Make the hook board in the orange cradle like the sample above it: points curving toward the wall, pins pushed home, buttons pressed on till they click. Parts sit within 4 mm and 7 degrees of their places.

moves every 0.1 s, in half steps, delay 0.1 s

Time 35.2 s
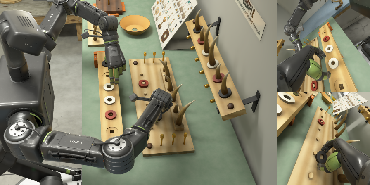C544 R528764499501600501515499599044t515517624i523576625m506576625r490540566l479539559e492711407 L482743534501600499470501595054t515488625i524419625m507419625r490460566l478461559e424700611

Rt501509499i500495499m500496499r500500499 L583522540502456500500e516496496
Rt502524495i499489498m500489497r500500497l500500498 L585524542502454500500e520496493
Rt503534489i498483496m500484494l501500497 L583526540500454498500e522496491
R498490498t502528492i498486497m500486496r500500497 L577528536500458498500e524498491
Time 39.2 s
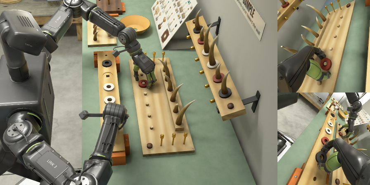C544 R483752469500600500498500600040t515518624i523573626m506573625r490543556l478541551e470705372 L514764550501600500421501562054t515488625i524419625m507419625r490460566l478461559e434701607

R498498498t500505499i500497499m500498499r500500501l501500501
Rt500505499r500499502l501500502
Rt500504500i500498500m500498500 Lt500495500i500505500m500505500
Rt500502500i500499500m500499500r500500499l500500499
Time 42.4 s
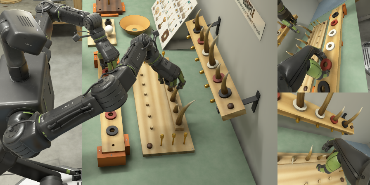C544 R541731512509599512591497459054t515512624i523582625m506581625r490540566l479539560e484681442 L474750552501600500434501575039t514481625i524427626m506427625r490457557l478458551e400715615

R529536527506538502500e500572586 Lt501494499m500503499r500500501l501500501
R515552520504524500500e501568554 Lt501496499i499503499r500501502l501501502
R500560510e511560520 Li499502500m501502500r500502503l501501503
R492556504e514550502 Lr500501503l501501502
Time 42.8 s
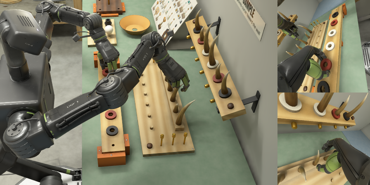C544 R547740518510599514578501438054t515512624i523582625m506581625r490540566l479539560e484696459 L474750552501600500434501575040t515482624i524427625m506427625r490458558l478459552e400715615

R492544500e512540500 Lt500490499i499505499m500504499r500500501
R494526500e504520500 Lt500489498m500505498r500499499l500500499
Re500506504 Lr500499497l500499498
Lt501490499m500504499
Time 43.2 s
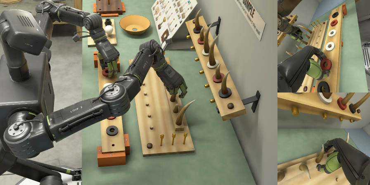C544 R546748519511598514578500438054t515512624i523582625m506581625r490540566l479539560e487704458 L474750552501600500434501575039t514481624i523427625m506427625r490458559l479459553e400715615

R498498498 Ll500499498
Lt501489498i500506499m500505499r499499499
hold
Lt501491498i499505499
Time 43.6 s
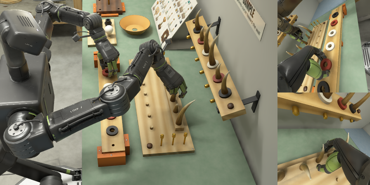C544 R546748519511598514578500438054t515512624i523582625m506581625r490540566l479539560e487704458 L474750552502600500434501575039t514481624i524427625m506427625r490457557l478458551e400716615

R498498496 Lt501492499m500504499r500500499
Lt501491499
Lt501490499m500505499
Lt501488498i500506499
hold
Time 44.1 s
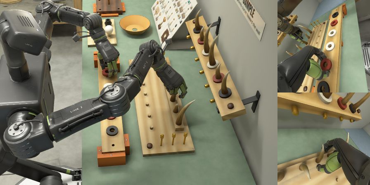C544 R546748519511598514578500438054t515512624i523582625m506581625r490540566l479539560e487704458 L474750552501600500434501575040t515481624i523427625m506427625r490457556l478458551e400716615

R498498498t500505500i500495500m500495500 L500500498t501490499
R496506500500502500500 L500506496i499505500
R494512500500502502500t500505500i500495500m500495500 L500512494500500502500t501491499m500504499
R496508498t500504500i500495500m500496500 L498510494t501492499i499504499
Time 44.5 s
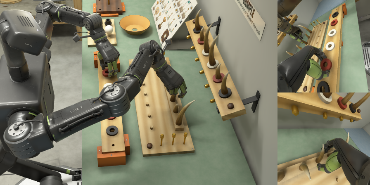C544 R546749519511598514578500438047t515515624i523578626m506577625r490540566l479539560e487705458 L474751552501600500434501575039t515481624i524427625m506427625r490457556l478458551e400716615

Rt500501500i500499500m500499500 L500504496t500494499i499503499m500503499r500500501l500501501
Rt501511498i500494499m500495499r500500499l500501499 L500500494t500495499m500502499r500501502l501501502
R498498498t500501500i500499500m500499500r500500501l500501500 L502500494t500496500i499502500r500501503l501501503
R498506500t500509498i500494499m500495499r500500499l501500499 L500500496t501493499i499503499
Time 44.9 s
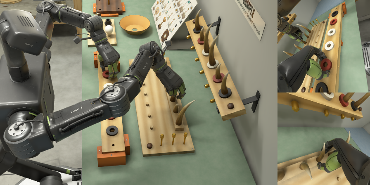C544 R545750519510599514578501437038t515520624i523574625m506574625r490540566l478539559e487706459 L474752551501600500434500575040t515482624i524427625m506427625r490457557l478459552e401715615

R496514500t499497501i500501501m500501501r500500501l501500501 L498500500t501488498i499505499m500504499l500500501
Ri500502500 Lt501487498i500506499m500505499r500500498l500499499
Rt500495501 Lt500487498r500499497l500499498
Rm500501500 Lm500506499
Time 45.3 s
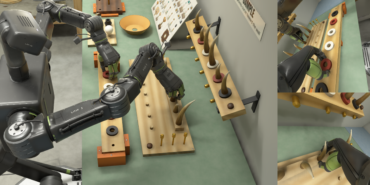C544 R545753519510599514578501437035t515522624i523572626m506572626r490540566l479539560e487707459 L474752551500600500434500575039t515481624i524426625m506427625r490458559l478459553e401715615

Lt500488498i499506499l500500499
R498498498t500508500i500494500m500492500 Lt500492499i499504499m500504499
R498500498t500513500i500489500m500487500 Lt500498500i500501500m500501500
Rt500512500i500489500m500487500 Lt500501500i500499500m500498500r500500501l500500501
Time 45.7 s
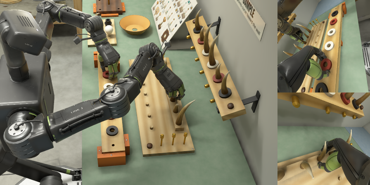C544 R545752519510599514578501437035t515522624i523572625m506571626r490540567l479539560e487707459 L474752551500600500434500575039t515481624i524427625m506427625r490457556l478458551e401715615

R498500498i500489500m500494499 Lt500503500i500497500m500496500
R498500498t500504500i500495500 Lt500505500i500495500m500494500
Rt500500499i500500499m500498500 Lt500507500i500493500m500492500r500502503l500500501
R498502498t502516494i499494497m499491496r500500498l500500498 Lt500507500i500495500m500493500r500501503l501502503
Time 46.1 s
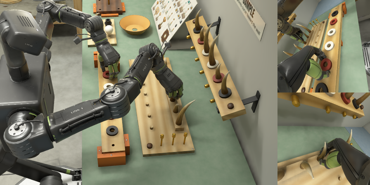C544 R545753519510599514578501437013t515532625i524560626m506560625r490540567l479539560e487707459 L474752551501600500434500575045t515483624i524423625m506423625r490457557l478458552e401715615

Rt503529488i498487495m499485493r500500497 Lt500506500m500495500r500503504l501501503
R498502498t505536482i497482493m499481490r500500497l500500497 Lm500497500r500502504
Rm499480489r500500497 L498498498l500500502
R498502500t504535482i496482492m497479488r500500497l501500497 Lr500500502
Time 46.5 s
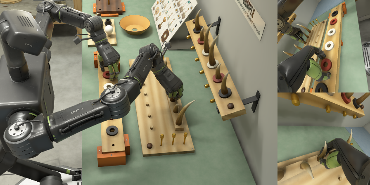C544 R545753519510599514578501437010t516535624i524560625m507560626r490540564l479539558e487707459 L474753551501600500434500575057t515490624i524418625m506417625r490460562l478460555e401715615

Rt504533484i496482493m497479489r500500497 Lt500495500i499502500m500501500r500499503l501501504
Rt504531485i497483493r500500497l501501498 Lt501487499i499505500m500505500r500499500l501501501
Rt504530486i497484494m498480490r500500497l500500498 Lt501480498i499509500m500509499r500499498l501500498
R498500500t504528487m501483491l500500498 Lt501481497i500508499m500510498r500500497
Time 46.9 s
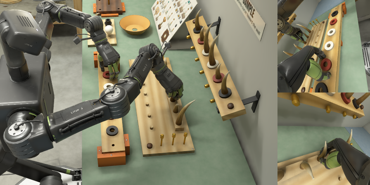C544 R545753519510599513578501437009t514536623i524560625m504560626r490540560l479540555e487707459 L474753551501600500434500575052t515487624i523421625m506418625r490460565l479461558e401715615

R498486500t504526488i498485494r500501498l500500498 Lt500489498i500507499m500507499r500500497
R498470500t503525489i498485494m499485492 L500494498t500499500i500503500m500500501r500500497l500500498
R496446500t503524490i497486495r499501499l500501499 L500480498t500503500i500500501m500497501l500500498
R490432494t503523490i497487495r499501499 L502460496t500503501m500498501r500499500l500499500
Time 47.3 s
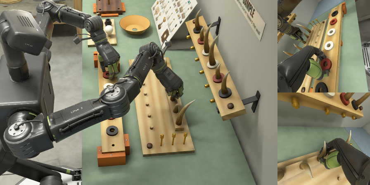C544 R545751519510599513578501437009t515536623i525560625m506560626r491541558l479540552e487706459 L474752551500600500434500575040t515480624i524425625m506425624r490460561l479460555e401715615

R471434477t503523491l500501499 L514436494500502498500r500499502l500500502
R451448457m501486493r500501499l500501499e512460438 L534420489500506500500t500506500i500494499m500496500r500500506l500501505
R432466440t503524490i497486494r500501499e518466422 L566424482500510500500t500505500
R422478430500500500500e512462416 L591438478502512500500r500500502
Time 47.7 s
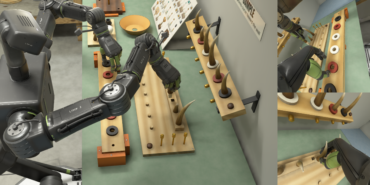C544 R539738515510598514578501437009t515536624i524560625m505559625r490541557l478541551e488698452 L478740550501600500435501576046t515484625i524423626m506422625r490459563l479460557e407709615

R416484428e498446418 L605450477502514500500i500499500r500500501
R410488426e484430424 L609458477500516500500e597440456
R408488426e472422431 L611470475500518498500e599454449
R408488426e468432435 L613482475500518498500e603472441
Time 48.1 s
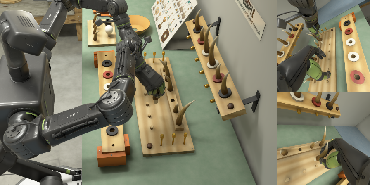C544 R522735500511598514578500438009t515535624i524560625m506559625r490542556l478542551e488687433 L500728546500600501444500583054t515488624i524419625m506419625r490460566l478461559e427693607

R410490426e464442439 L615496475500516498500e604488435
R412490424e460444441 L615506475500516498500e602502429
R412488426e453440445 L607516477502514498500e596514426
R414492428e455454447 L596526480502512498500e586524426
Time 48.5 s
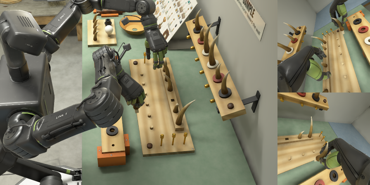C544 R502733485511598515578500438009t515535624i524560625m506559625r490542556l478542551e480673419 L526727540500600501456500590054t515488624i524419625m506419625r490460566l478461559e450689593

R420500436498500500500 L568542486500510498500e563530444
R431506446 L542554493500506498500
R453514465 L518560500
R474518483 L504560500
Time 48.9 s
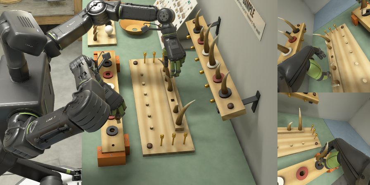C544 R486733471512598514578500438009t515535624i524560625m506559625r490542556l478542551e472666409 L542736537500600501463499593054t515488624i524419625m506419625r490460566l478461559e464695580

R488512492 L498554502
L498538500500500500500
L498518498
hold
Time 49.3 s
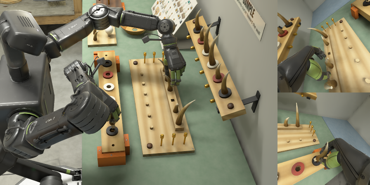C544 R482735469511598514578500438009t515535624i524560625m506559625r490542556l478542551e472666408 L543747537501600501463499593054t515488624i524419625m506419625r490460566l478461559e465701582

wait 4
R498498500
hold
R498500500
Ri497485495r500501499
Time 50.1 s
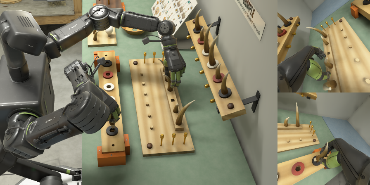C544 R482735469511598514578500438009t515535624i524560625m506559625r490542556l478542551e472666408 L543748537501600501463499593054t515488624i524419625m506419625r490460566l478461559e465701582

hold
Lt500498500i500501500m500501500
R498498498498502502500 L498502498t500495500i500505500m500505500
R500496498494504506500t503522491i496486494e494490510 L498510498502502500500t500495500
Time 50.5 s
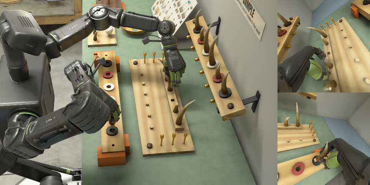C544 R482736470511598514578500438009t515535624i525560625m506559625r490543556l478542551e472667409 L543748537501600501463499593053t515487625i524419625m506419625r490460566l478461559e465701582

R500496500490508508500e487478520 L498512500t500495500i500505500m500505500
R500496500488510508500t502521492i497487494m500487494e483474528 L498506500500502500500t500496500i500504500m500504500
R500498500486510510500m500488494e483476528 Lt500490498i500505499m500505499r500500499
R500498498488510508500t503523491i498486495m500487494 Lt500499500i500501500m500501500r499500500
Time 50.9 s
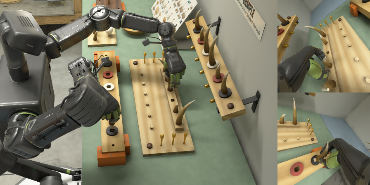C544 R483735469506600507575500434009t515535624i523560625m506558625r490543556l478542551e470663413 L543750537501600502464499593041t515481625i524425625m506425625r490460566l478461559e466702582

R500498498494506504500t503524490e492490516 L498502498t501489498i499506499m500506499r500500498l500500499
R500500498498502502500m499487493 L498510496t500503501i500499501m500499501r500500501l500500501
R498502498i497486494 L498510498r500500501
R498506496t503522491 L498504498r500500501
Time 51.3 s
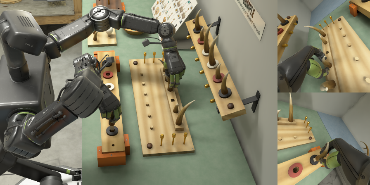C544 R483736469501600501572500430009t515535624i524560625m506558626r490543556l478542551e468660416 L543752537501600501465499593029t516473623i523430625m506430625r490460565l478461559e466703582

R498508498i497487495m500488494 L498498498m500499500
R498508498
R498506498t503524490i498486494m500487493
hold
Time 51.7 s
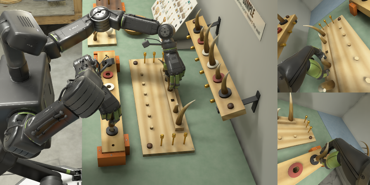C544 R483737469501600501572500430009t515535624i523560625m506558625r490543556l478542551e469661417 L543752537501600501465499593037t515479625i524427626m506427625r490460566l478461560e466703582

hold
hold
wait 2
R500500498
R500502498498500500500
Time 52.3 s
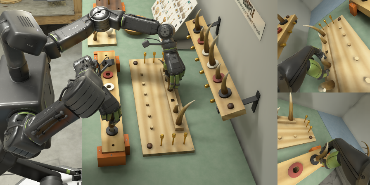C544 R483738469501600501572500430009t515535624i525559625m506558625r490543556l478542551e469661417 L543752537501600501465499593037t515479625i524427626m506427625r490460566l478461560e466703582

R500506500
R498508500498500500500
R498508500
R498508498
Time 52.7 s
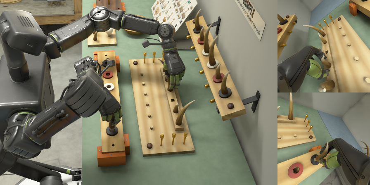C544 R483740469501600499571499430009t515535624i525559625m506558625r490543556l478542551e470661418 L543752537501600501464499593037t515479625i524427626m506427625r490460566l478461560e466703582

R498508498
hold
R498500498
Rt504523491m499488494
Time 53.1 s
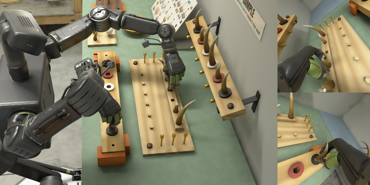C544 R483741469501600499572499430009t515535624i525559625m506558625r490543556l478542551e471662419 L543752537501600501465499593037t515479625i524427626m506427625r490460566l478461560e466703582

hold
R498500498
R498506498
R498512498
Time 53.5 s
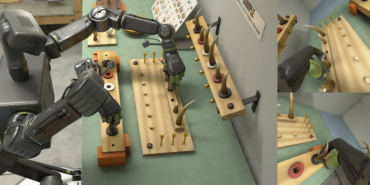C544 R483741469501600499572499430009t515535624i525559625m506558625r490543556l478542551e471662419 L543752537501600501465499593037t515479625i524427626m506427625r490460566l478461560e466703582

R498514498
R498512498
R498506498
hold
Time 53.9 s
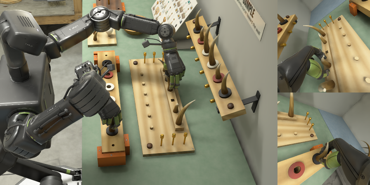C544 R483745469501600499571498430009t515535624i525559625m506558625r490543556l478542551e472663421 L543752537501600501465499593037t515479625i524427626m506427625r490460566l478461560e466703582

hold
Rt503517494i497490496m500491496 Lt500492500i500508500m500507500
R498500500t501505499i499497499m500497499 L498500498t500487500i500513500m500512500
R498498498t500499500i500501500m500501500 Lt500487500i500514500m500512500
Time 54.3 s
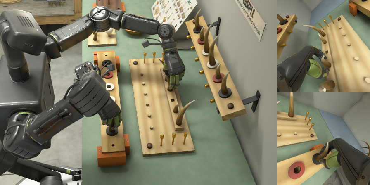C544 R483745469501600499571498430009t515535624i524559625m506558625r490543556l478542551e472663420 L543752537501600501465499593029t515475625i524431626m506431626r490460566l478461560e466703582

R498496498t500497500i501503500m500504500 L500500498t500495500i500507500m500506500
R500496498t500495500i500505500m500507500r500500501 L500500498t500495500i500504500m500505500
R500494498t500486500i501514500m500516500r500499502l500499501 L498502500t501487495i499508497m500506497r500500499l501500498
R500492498t500488500i499511500m500512500r500498506l500498505 Lt503473489i497514494m499512494r500500497l501500497e500494498
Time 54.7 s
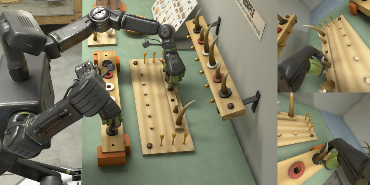C544 R483744469501600499572499430019t515530624i525564625m506564625r490543556l478542551e472663420 L543753537501600501465499594012t515467625i524440626m506439626r490460566l478461560e466703582

R500490498t500493500i499506500m500506500r500499504l500499504 L498502500t503472487i497515493m499513493
R500484498r500499506l501499506 L498502500t503476490i497514495m499513494r500500497l501500497
R502474498r500499505 L498504500i497514495r500500497
R506446494l501499504 Lt503476489r500500497l501500498
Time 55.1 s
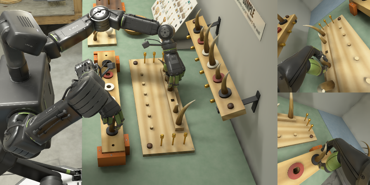C544 R483741469501600499572499430038t514520624i524573625m506573625r490541563l479539557e471663419 L543753537501600501465499593009t515464624i524441626m505439625r490460563l479461556e466703582

R510418490r500500502e465474465 Lt503477490r500500497l500500498
R514404488l500500501e445460467
R520408491e451466477 L498500500r500499497l500500498
R548432505500502498500e484490494 L498486500
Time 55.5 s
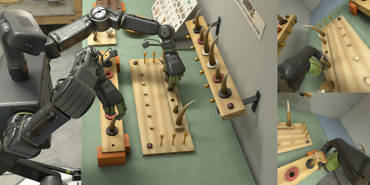C544 R486724467501600499572499430038t514520624i524573625m506573625r490540566l479539560e464657413 L543753537501600501465499594009t515465624i523441626m505439625r490460559l479461554e466703582

R582462518502506498500e516508516 L500468500
R603488525504508498500e535520531 L500436500r499499498l500499499
R609504529504508496500e541526541 L496414500500496500500
R611510531504508494500e543532549 L484404504502484500500
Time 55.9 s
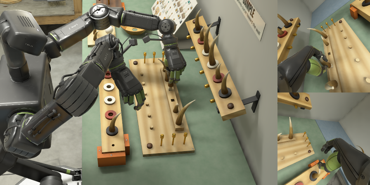C544 R505717471502600501568500427038t515520624i524573625m506573625r490540566l479539560e465657415 L543744537501600501464499593009t515464624i523441626m505440625r490459557l479460552e466700581

R611512531504508494500e543536553 L472410511502468500500t503478491r500498499l500499499
R611512531506508494500e547546555 L458434517500452500500
R611514531506508494500 L451458521500442500500
R605520531504508494500 L447478523500436500500
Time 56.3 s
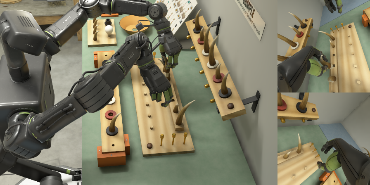C544 R530719478504600504564500423038t515520624i524573625m506573625r490540566l479539560e474665426 L536728540501600502439499580009t515464624i523441626m505440625r490457556l478459551e457688586

R593526528504508494500 L447490521500434500500
R567538522 L447496521500434500500
R540552515504502496500 L447496521500434502500e445482523
R516562510 L446496519500434502500e457496523
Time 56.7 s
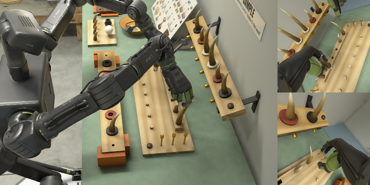C544 R548726484507600506560501420038t515520624i524573625m506573625r490540566l479539560e482676439 L525726546500600502409500541009t515464624i523441626m505440625r490457556l478459551e440680595

R502566508 L448496519500434500500e466502519
R496566508500500498500 L449494521500434500500
R496564506e510524510 L449496523500434500500e478494507
R498554504 L447496523500432500500e488494502
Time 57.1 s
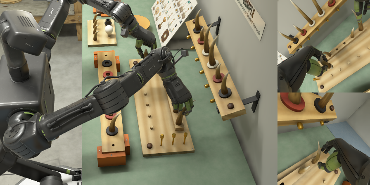C544 R549741486508600506560500420038t515520624i524573625m506573625r490540566l479539560e485683440 L514726551500600501400501493009t515464624i523441626m505440625r490457556l478459551e432679599

R498538502e510524502 L447498521500432502500
R496520500 L449498521500434502500
L449498521502434502500t502479491i498514494m501512494l500499500e504492492
L447496521502434502500e510492492
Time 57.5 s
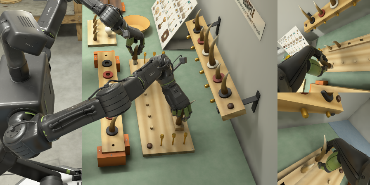C544 R549748486508599506560500420038t515520624i524573625m506573625r490540566l479539560e487687441 L503726556501600500416501446009t515464624i523441626m505440625r490457556l478459551e428677599

L447498521500434504500e508484488
L449498521500432504500t503476491e504478484
L449498521500432502500t504475489i497514494m499513493
L447498521500434502500
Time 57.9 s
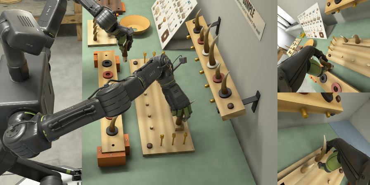C544 R549748486508599506560500420038t515520624i524573625m506573625r490540566l479539560e487687441 L492726562501600500453501412009t514465624i524442625m507440625r490457556l478458551e429674597

L447496521500434504500e496476484
L447500521500434504500t505474489m499514493e496476484
L448504519500432502500t505473489i497515494e496488492
L450518519500434502500t505473488m499515492
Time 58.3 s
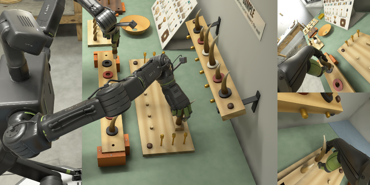C544 R549748486508599506560500420038t515520624i524573625m506573625r490540566l479539560e487687441 L480726567502600500500500400009t514465623i524442625m507440625r490457556l478458551e427670595

L452528519500440504500
L468532513500462502500t505474489m498514493
L484530504500482502500
L494518498t505477492i498513495m499512494
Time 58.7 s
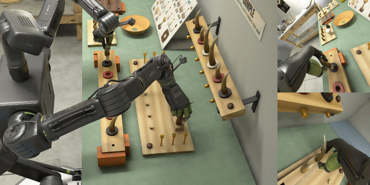C544 R549748487508599506560500420038t515520624i524573625m506573625r490540566l479539560e487687441 L473733571501600500535500407009t514465623i523442625m506440625r490457556l478458551e427672596

Lt504483494i498510496m500509495
Li498511496m500510495
hold
L498498498t502482493
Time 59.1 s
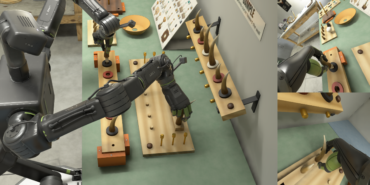C544 R549748486508599506560500420038t515520624i524573625m506573625r490540566l479539560e487687441 L472735571500600500537500407009t516465624i524441625m505440625r490457556l478458551e428673596

Lt502480492i498513495
R500502498 L500498498500502502500t502478492i497514495m500511495
R500508498 L502500498502508504500t502478491m500512494
R498514500502498498500 L502504496504512504500t502477491
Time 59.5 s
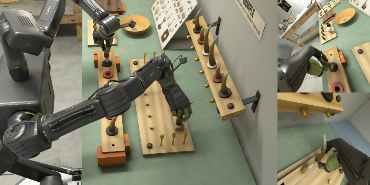C544 R549749486508599506560500420038t515520624i524573625m506573625r490540566l479539560e487687441 L472735571499600500536501407009t515465624i524442625m505440625r490457556l478458551e428673596

R498514500 L500508496502508504500i498514494
R498510498 L498510498500504502500
L498510498
L498506498
